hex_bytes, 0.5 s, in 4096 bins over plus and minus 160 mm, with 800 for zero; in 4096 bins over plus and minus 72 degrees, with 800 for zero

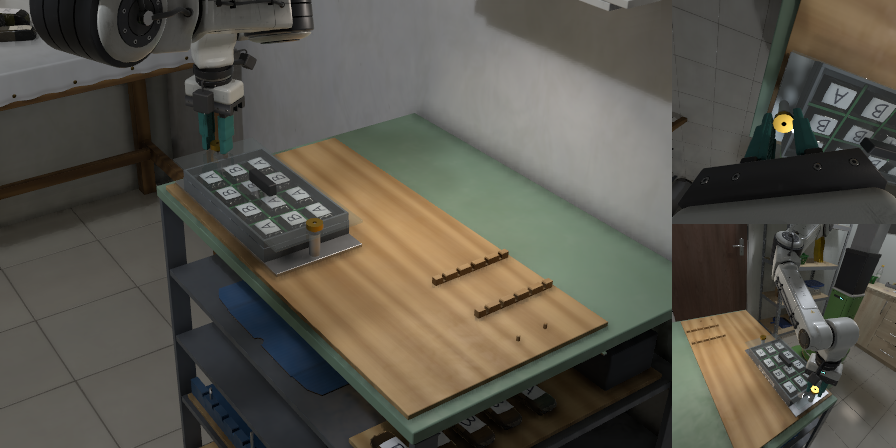R -208 792 1589, 0 100 0, 89 0 -46, 27. Base. Camera 871, 0 52 86, 100 -1 0

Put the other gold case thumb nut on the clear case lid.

7FB7FF804800804E5DCBD800800800
